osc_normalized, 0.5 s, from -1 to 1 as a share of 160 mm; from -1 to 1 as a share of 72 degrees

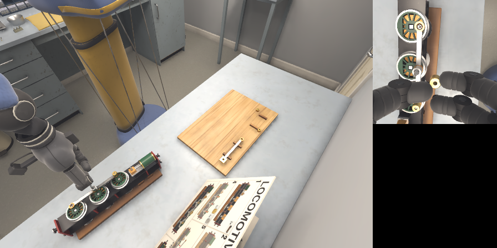R 456 -734 143, 5 -1 -100, -90 43 -5, 2, tips 0 -14 159, 15 14 161, -15 6 158. Camera 818 -808 633, -27 55 -79, 92 39 -3

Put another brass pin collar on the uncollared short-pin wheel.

[-0.006, -0.375, -0.134, 0.000, 0.000, 0.000, 1.00, 0.000, 0.000, 0.000, 0.000, 0.000, 0.000, 0.000, 0.000, 0.000]
